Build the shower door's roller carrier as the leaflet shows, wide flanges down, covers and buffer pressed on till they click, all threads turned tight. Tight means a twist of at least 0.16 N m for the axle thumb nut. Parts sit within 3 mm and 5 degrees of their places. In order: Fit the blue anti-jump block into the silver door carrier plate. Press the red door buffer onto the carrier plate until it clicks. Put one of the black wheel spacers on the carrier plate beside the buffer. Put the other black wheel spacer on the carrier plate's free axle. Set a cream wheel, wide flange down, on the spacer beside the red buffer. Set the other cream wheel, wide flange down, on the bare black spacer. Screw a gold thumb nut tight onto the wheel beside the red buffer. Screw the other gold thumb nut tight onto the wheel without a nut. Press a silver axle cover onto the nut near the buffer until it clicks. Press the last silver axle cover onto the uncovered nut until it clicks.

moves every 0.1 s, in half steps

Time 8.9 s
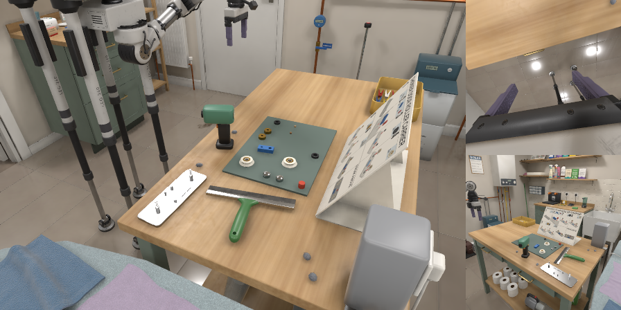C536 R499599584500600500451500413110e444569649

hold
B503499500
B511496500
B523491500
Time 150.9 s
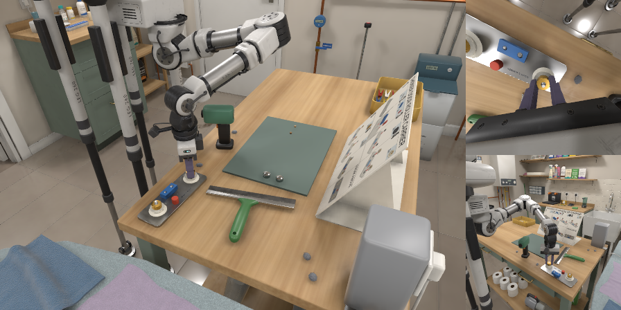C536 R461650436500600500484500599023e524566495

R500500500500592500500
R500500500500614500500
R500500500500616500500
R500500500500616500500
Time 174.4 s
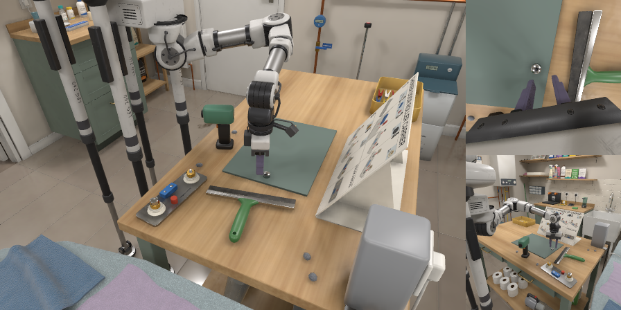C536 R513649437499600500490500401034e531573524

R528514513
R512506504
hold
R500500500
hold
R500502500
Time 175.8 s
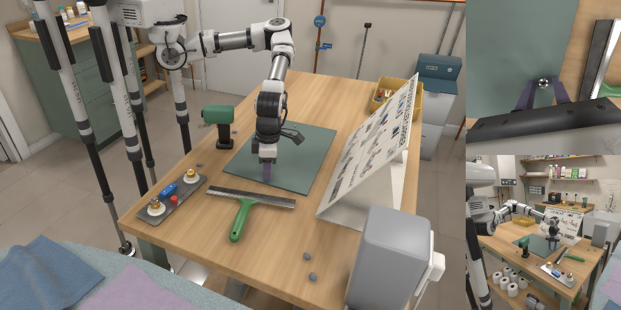C536 R517656438500600500490500400034e532577525

R500500500500500500466
hold
hold
hold
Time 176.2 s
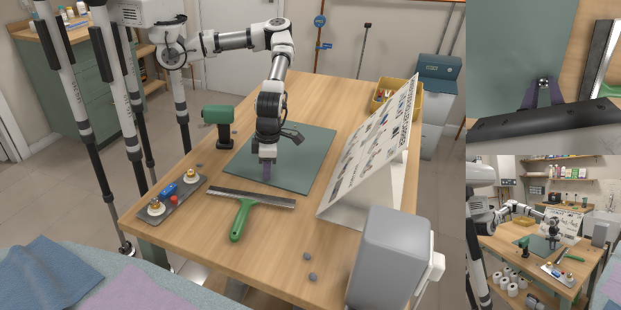C536 R517656438500600500490500400021e532577525

hold
hold
R500492500
R500482500
R500466500
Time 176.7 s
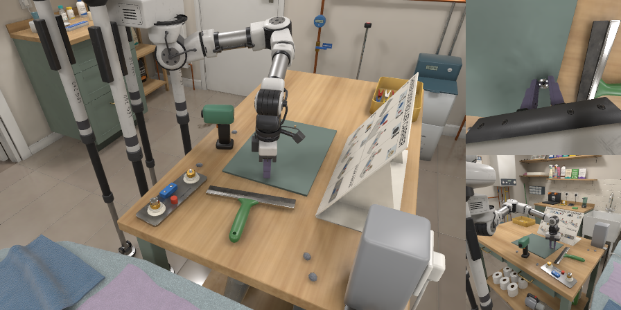C536 R517654438500600500490500400021e532576525

R497452500
R487446500
R473448499
R447462499
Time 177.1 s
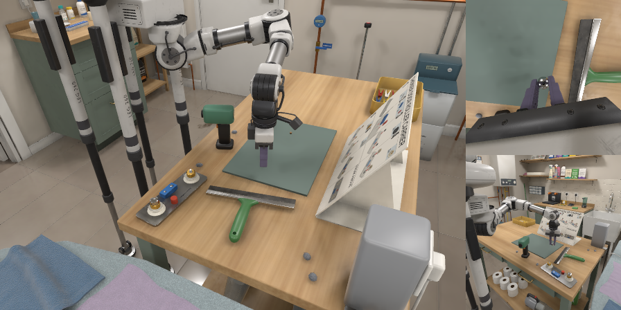C536 R513643438500600500490500400021e531571526

R423476497
R404490495
R395498493
R390500494
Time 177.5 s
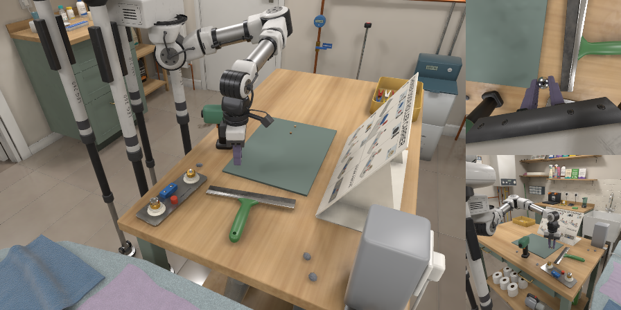C536 R493641437500600500490500400021e530567520

R390500494
R391500495
R394502495
R408504496
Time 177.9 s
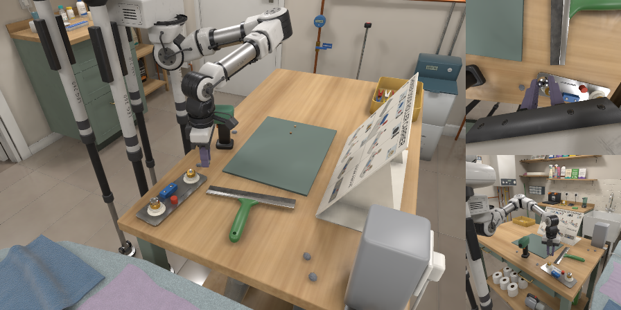C536 R471641436500600500490500400021e527565506

R426508497
R451512497
R474514497
R490512500
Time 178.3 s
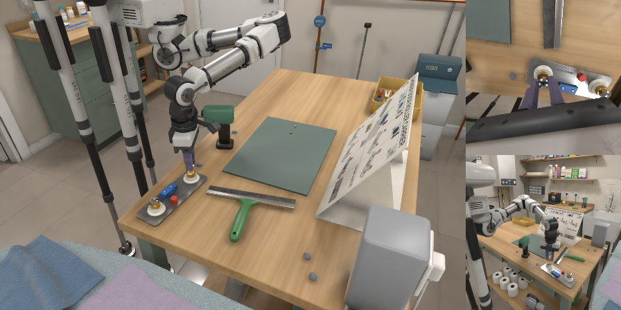C536 R462644435500600500490500400021e525566497

R497508500
R500504500
hold
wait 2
R499502502
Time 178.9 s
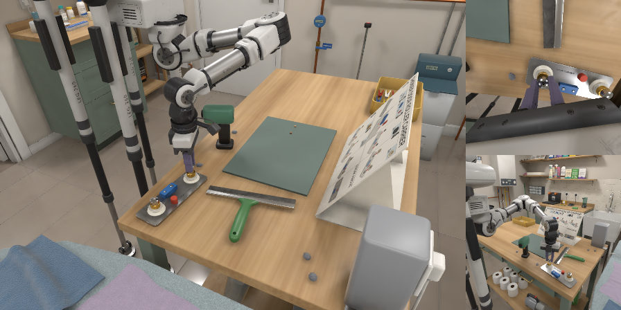C536 R462644435500600500490500400021e525566497

R499504502
R499506502
R500508500
R500508500
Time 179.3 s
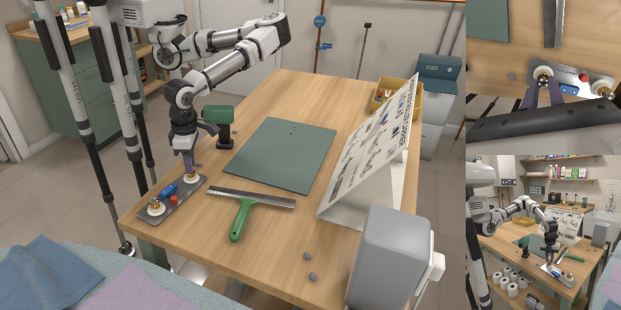C536 R461646436500600500490500400021e525567497

R500508500
hold
hold
hold
R500502500
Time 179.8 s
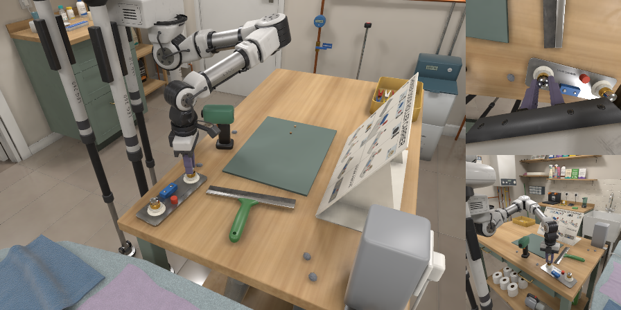C536 R461647436500600500490500400021e525567496

R500506500
R500510500
R500510500
R500514500
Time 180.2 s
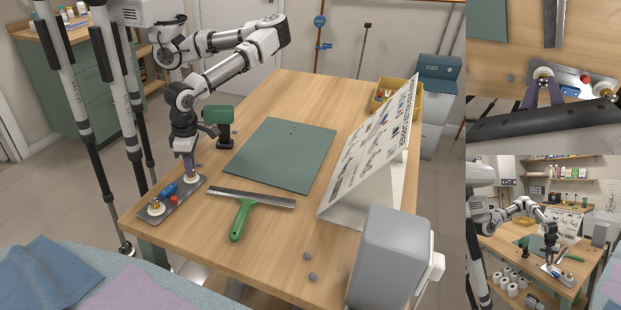C536 R461648436500600500490500400021e525568496

R500518500
R500522500
R501524498
R501502498
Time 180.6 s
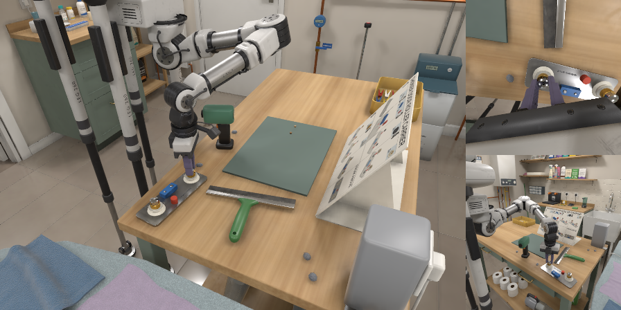C536 R461648436500600500490500400021e525568496

hold
hold
hold
hold
hold
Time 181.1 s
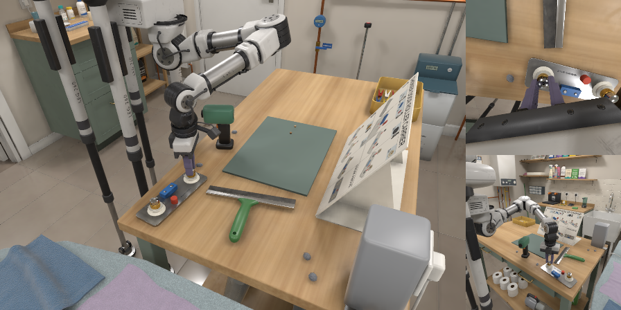C536 R461648436500600500490500400021e525568496

R500498500
R500496500
hold
hold
R500500500
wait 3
R500500500500500500510
R500500500500500500509
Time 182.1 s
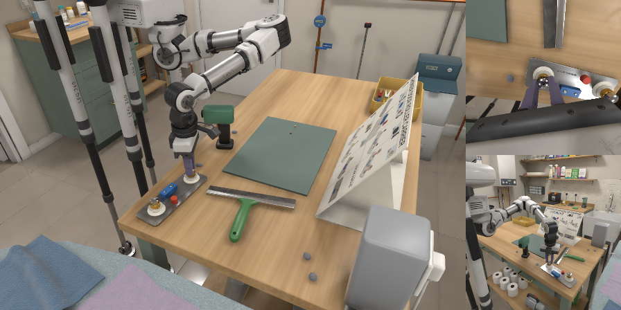C536 R461648436500600500490500400021e525568496

hold
hold
R500496500
R500484500
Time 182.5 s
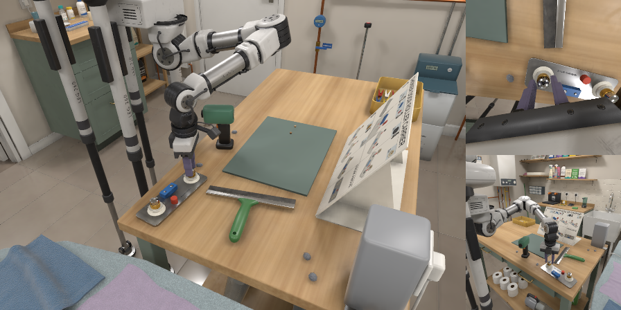C536 R461648436500600500490500400030e525568496

R500470500500500500520
R497452503
R495436509
R487426520
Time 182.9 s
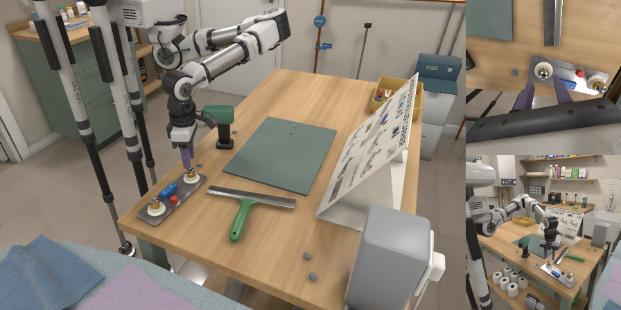C536 R461638436500600500490500400045e525563498

R478424531
R473428540e499484517
R475438541e504506511
R481458531e503508505
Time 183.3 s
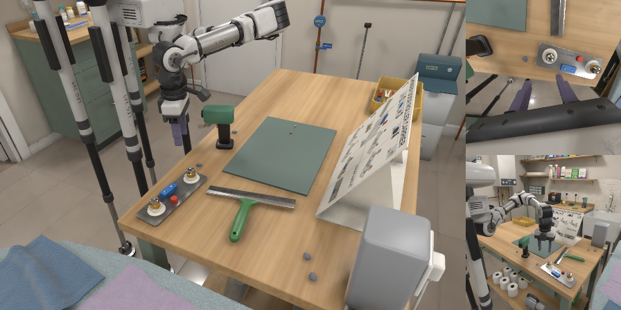C536 R456623444500600499490499400050e524559502

R488476518
R495490506
hold
hold
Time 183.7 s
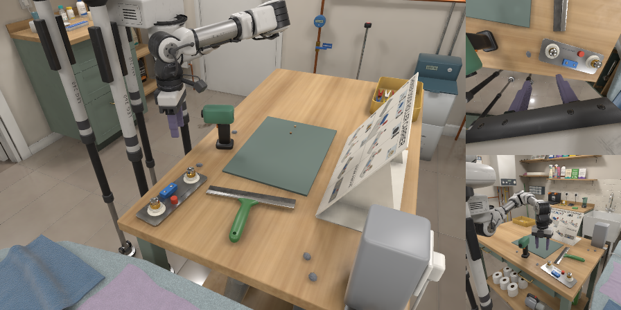C536 R454620446500600500490500400050e524559503

hold
hold
hold
hold
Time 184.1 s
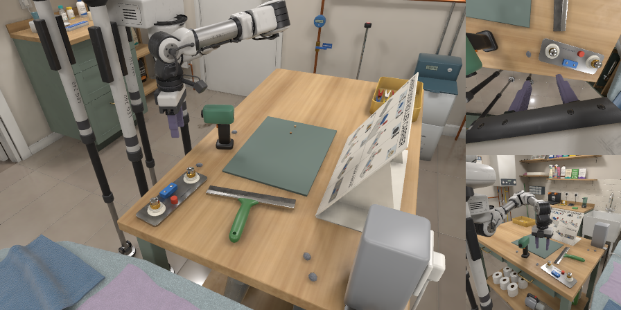C536 R454620446500600500490500400050e524559503

hold
hold
hold
hold
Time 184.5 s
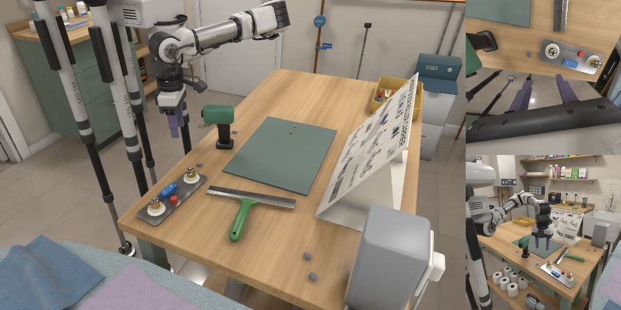C536 R454620446500600500490500400050e524559503

done
